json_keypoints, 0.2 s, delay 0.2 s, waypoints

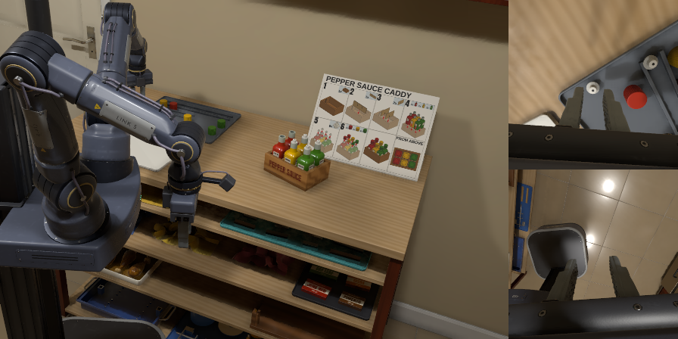R 349 -330 242, 0 0 -100, 0 -100 0, 40. L 42 739 71, 0 0 -100, 86 50 0, 24. Base. Camera 453 -1266 962, 3 86 -50, 100 1 7
{"right": {"points": [349.8, -329.9, 361.8, 349.5, -300.0, 241.8, 349.4, -359.9, 241.8]}, "left": {"points": [42.2, 738.5, 190.5, 61.2, 750.0, 70.6, 23.0, 727.8, 70.5]}, "base": [0.0, 0.0, 0.000]}

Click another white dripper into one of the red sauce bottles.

{"right": {"points": [349.8, -330.1, 361.9, 349.5, -300.0, 241.9, 349.4, -359.9, 241.8]}, "left": {"points": [48.0, 727.7, 151.3, 67.1, 739.1, 31.4, 28.9, 716.9, 31.3]}, "base": [-0.5, 0.3, 0.000]}
